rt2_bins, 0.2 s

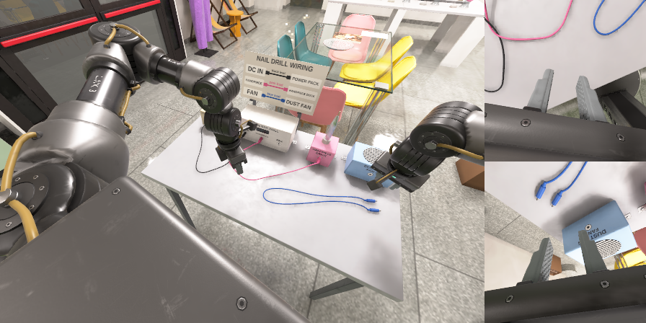R 645 -128 985, 42 -11 -90, 26 96 0, 36. L 428 290 974, 15 -8 -99, -50 -87 0, 32. Camera 113 45 1476, 52 37 -77, 58 -81 0

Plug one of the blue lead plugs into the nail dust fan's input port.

0 138 122 114 126 123 81 177 128 128 128 128 128 128 180
